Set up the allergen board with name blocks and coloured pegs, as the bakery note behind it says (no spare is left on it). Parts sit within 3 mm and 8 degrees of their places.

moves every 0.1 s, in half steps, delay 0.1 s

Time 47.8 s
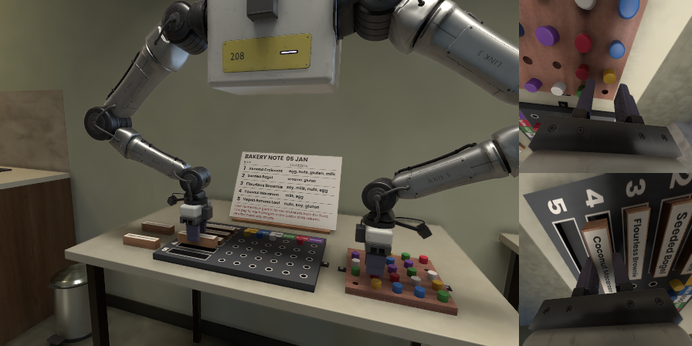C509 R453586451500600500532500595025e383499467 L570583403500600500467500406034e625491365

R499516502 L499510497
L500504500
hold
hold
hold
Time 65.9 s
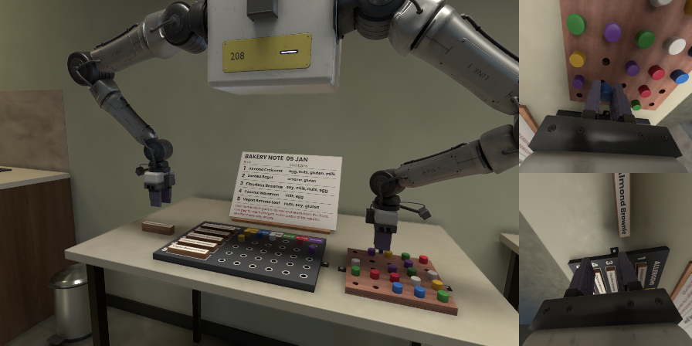C509 R417566478500600500532500595039e365456481 L584580433500600500467500406018e627495375

L389496524e432572521
L391500522e424570522
L389500521e420566525
L389500521e418560528
L392500521e414554530
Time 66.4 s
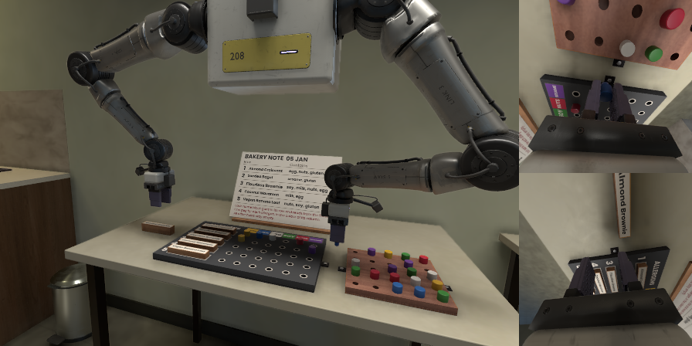C509 R417566478500600500532500595039e365456481 L557578438500600500467500406018e608513381

L391500522e410548533
L391500522e409542534
L389500521e408536536
L390500520e406530535
L390500520e406524535
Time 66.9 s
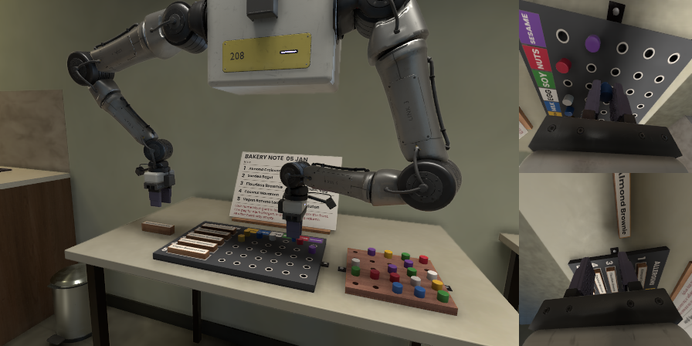C509 R417566478500600500532500595039e365456481 L523578445500600500467500406018e584526390

L393500522e406518535
L407506519
L426516514
L454528509
L475534505
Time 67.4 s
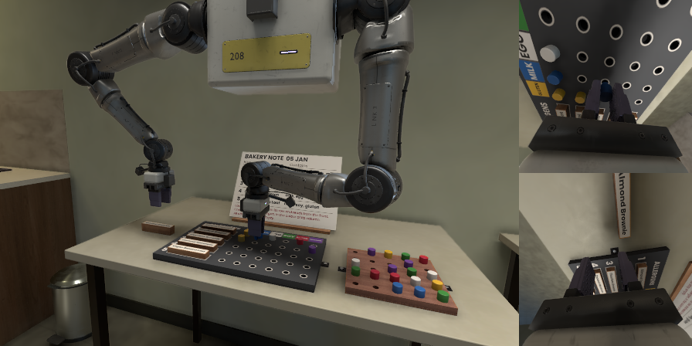C509 R417566478500600500532500595039e365456481 L497580450500600500467500406018e561530399

L490532501
L498524499
L500520500
L500516500
L500508500
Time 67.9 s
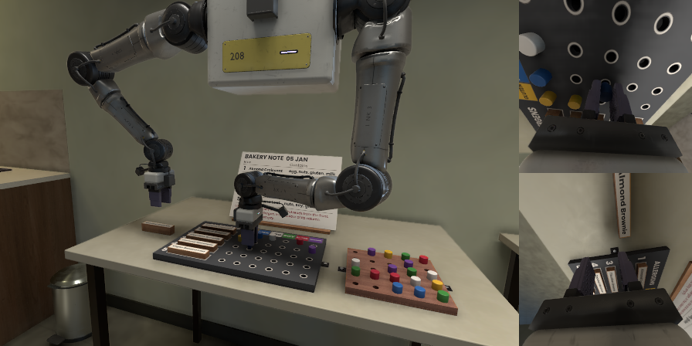C509 R417566478500600500532500595039e365456481 L493588450500600500467500406018e558531401

L500502500
hold
hold
L500506500
L500512500
L500512500
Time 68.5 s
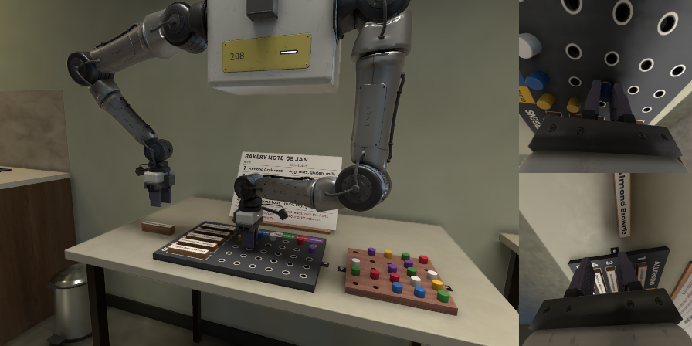C509 R417566478500600500532500595039e365456481 L493589450500600500467500406018e558531401

L500510500500500500511
hold
hold
hold
hold
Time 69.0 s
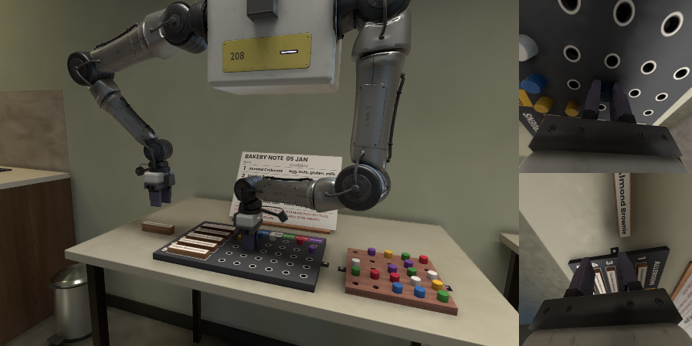C509 R417566478500600500532500595039e365456481 L493591450500600500467500406022e557531402

hold
L500496500
L500482500
L504468498500500500505
L524462492e522498481
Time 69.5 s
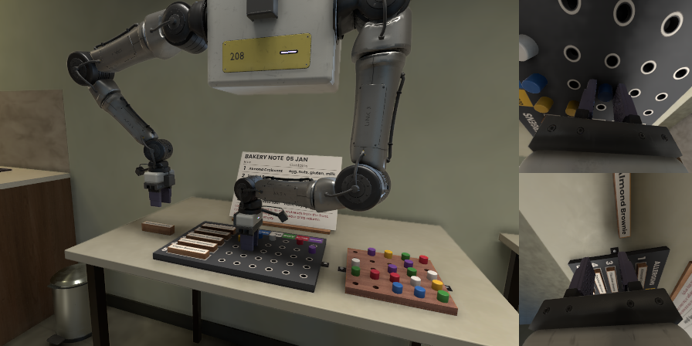C509 R417566478500600500532500595039e365456481 L493590450500600500467500406029e558531402

L547464485e542498472
L575472477e565494466
L591482473e582490462
L600490470e588484459
L600498470e588478459
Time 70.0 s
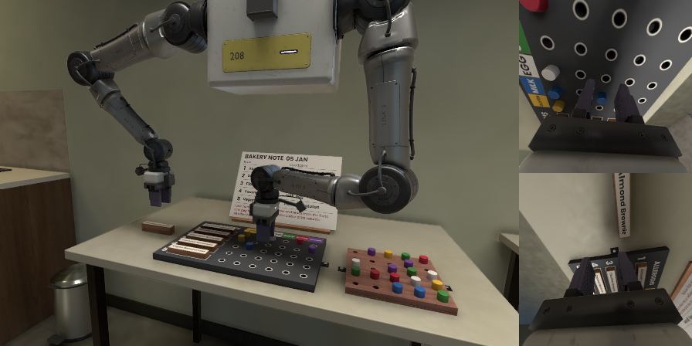C509 R417566478500600500532500595039e365456481 L508581446500600500467500406034e571529394

L599500471e587472461
L598500470e586466463
L599502468e585460464
L599502468e584456466
L599500471e583450468
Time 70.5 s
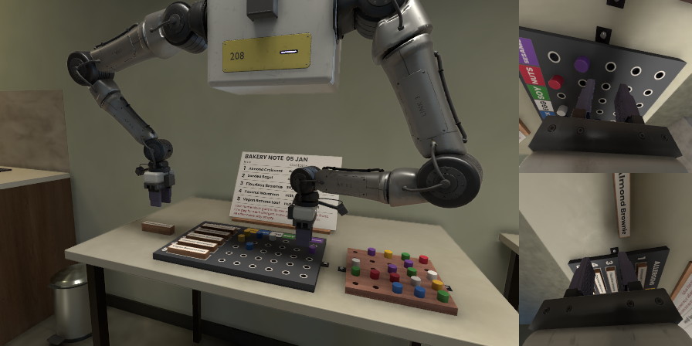C509 R417566478500600500532500595039e365456481 L533581438500600500467500406034e595521383

L599500471e579446470
L595504471e571444474
L586510474e559448479
L565518480
L542524487
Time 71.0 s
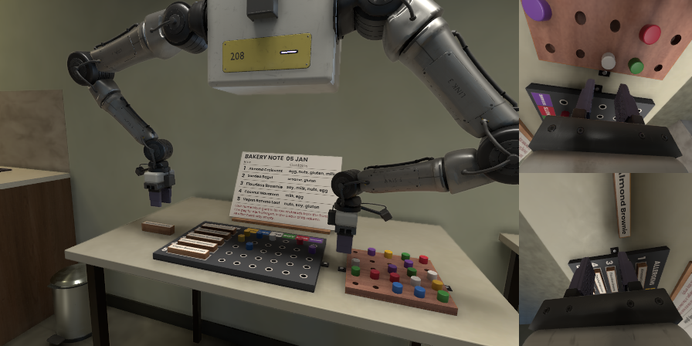C509 R417566478500600500532500595039e365456481 L561582429500600500467500406034e615506375

L520520494
L507512500
hold
hold
hold
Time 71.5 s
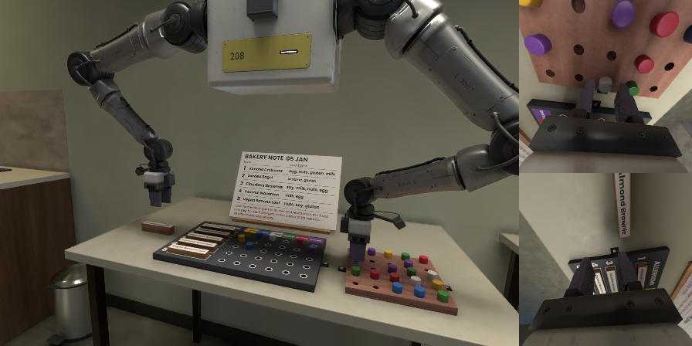C509 R417566478500600500532500595039e365456481 L567586428500600500467500406034e618504375

L498514499
L498528499500500500479
L500526500
L500518500
hold
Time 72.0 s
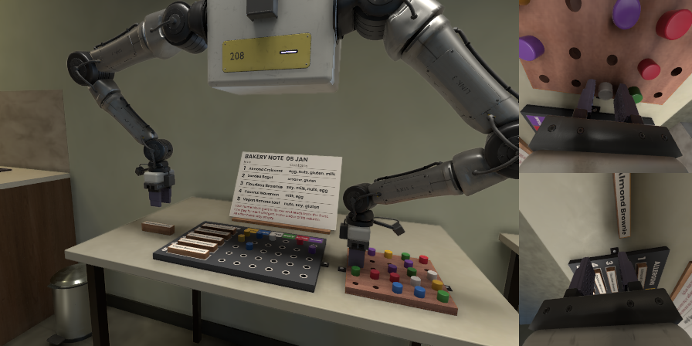C509 R417566478500600500532500595039e365456481 L567591428500600500467500406028e617505375

hold
L500500500500500500490
L500500500500500500490
L500498500500500500490
L500482500
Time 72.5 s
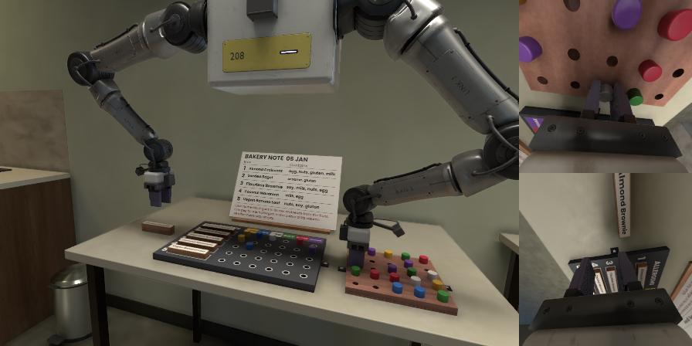C509 R417566478500600500532500595039e365456481 L567591428500600500467500406019e617506376

L497462501
L484452506
L465452511e487510499
L436462518e463532505
L417474522e446548518
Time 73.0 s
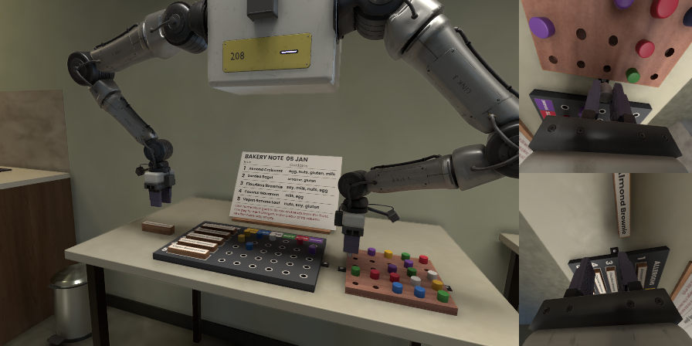C509 R417566478500600500532500595039e365456481 L562581429500600500467500406018e617505375

L409486530e433554526
L408496529e427554529
L407500526e423552531
L408500529e421546530
L408500529
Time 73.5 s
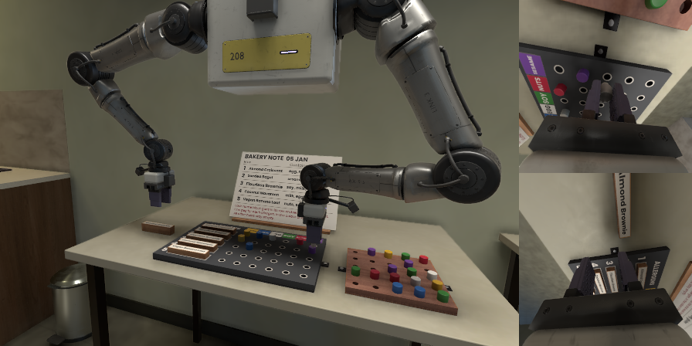C509 R417566478500600500532500595039e365457481 L537578437500600500467500406018e599519382

L409500527
L409500527
L411500528
L421506523e428518527
L437516517e440512519
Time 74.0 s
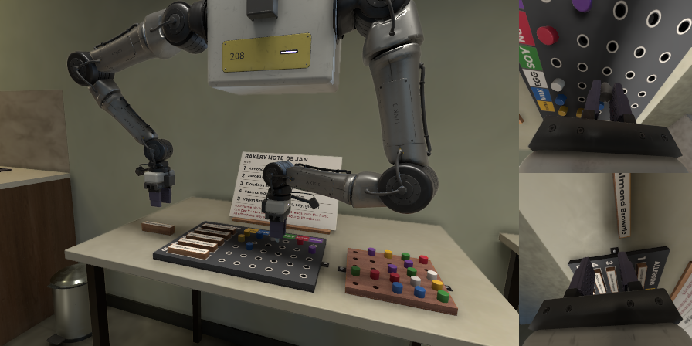C509 R417566478500600500532500595039e365456481 L512578445500600500467500406018e577528392

L460528510e461506513
L480536506
L493532503
L497524501
L500518500
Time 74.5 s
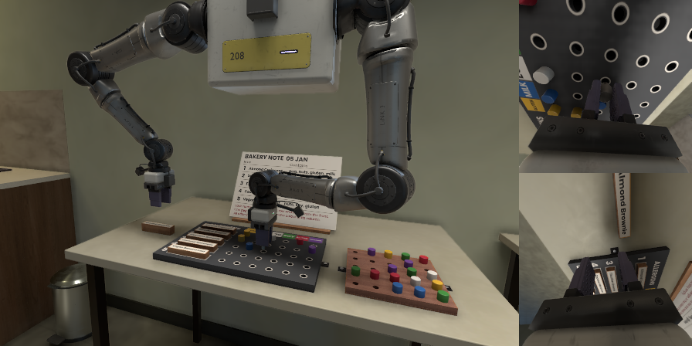C509 R417566478500600500532500595039e365456481 L504586447500600500467500406018e567530396

L500516500
hold
L500504500
hold
hold
L500506500
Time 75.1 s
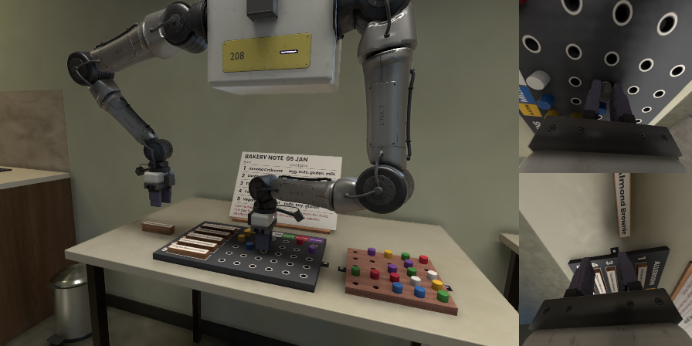C509 R417566478500600500532500595039e365456481 L504589446500600500467500406018e567530396

L500512500
L500512500
L500508500500500500511
L500506500
hold
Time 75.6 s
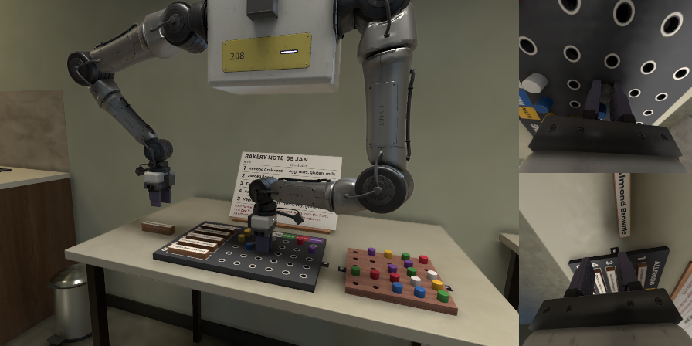C509 R417566478500600500532500595039e365456481 L504591446500600500467500406018e567530396

hold
hold
hold
L500496500
L500482500
L504466498500500500505
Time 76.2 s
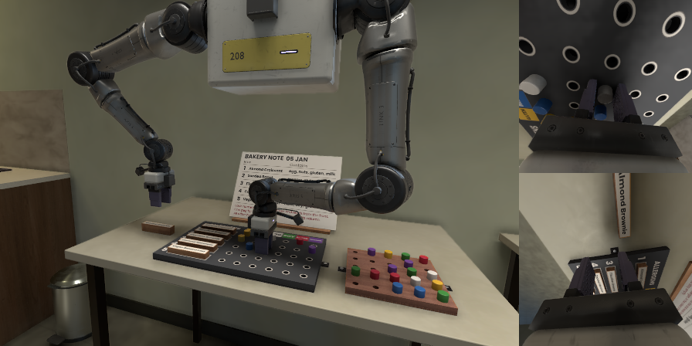C509 R417566478500600500532500595039e365456481 L504591447500600500467500406029e567530396

L522462488
L546464477
L570472464e563486457
L586482458e576478449
L592492452e585470450
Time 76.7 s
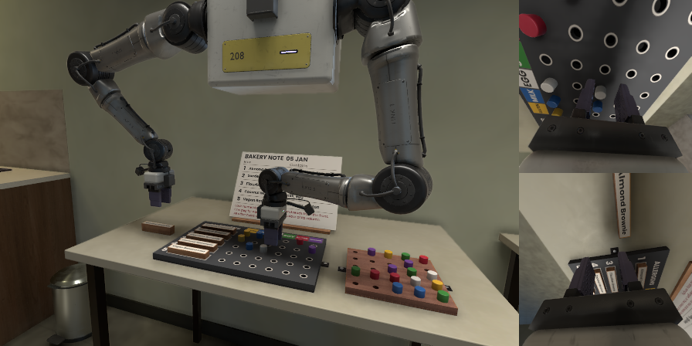C509 R417566478500600500532500595039e365456481 L513582442500600500467500406034e576528391

L594498454e587462454
L594500454e586456455
L594500454e585450457
L594500454e581446459
L591502454
